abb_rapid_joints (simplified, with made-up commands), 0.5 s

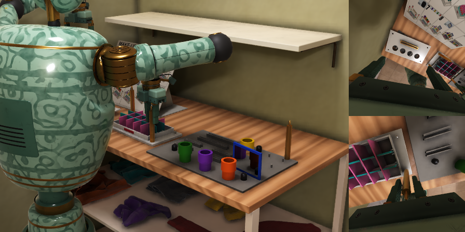R joints 106 42 -111 128 111 -88 132, 368 -157 99, 0 -1 -100, -35 -94 0, 29. L joints 123 38 -104 66 151 -124 70, 575 312 320, 0 0 -100, 0 -100 0, 110. Torso joints 317. Base. Camera -1055 -1009 685, 83 45 -33, 47 -88 -1
T_ROB_R: MoveAbsJ [106.0,41.7,-111.4,128.1,110.6,-88.1,132.4], v10, fine, tool0;
T_ROB_R: g_MoveTo 29.2;
T_ROB_L: MoveAbsJ [123.2,38.3,-104.4,65.7,150.6,-124.0,69.7], v10, fine, tool0;
T_ROB_L: g_MoveTo 110.0;
Set_torso [317.0];
Set_base [0.0,0.0,0.0];

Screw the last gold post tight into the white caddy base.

T_ROB_R: MoveAbsJ [109.0,42.0,-110.7,128.8,114.4,-89.2,132.5], v30, fine, tool0;
T_ROB_L: MoveAbsJ [123.2,38.4,-104.4,65.8,150.6,-124.0,69.7], v10, fine, tool0;
Set_base [-0.1,0.0,0.0];
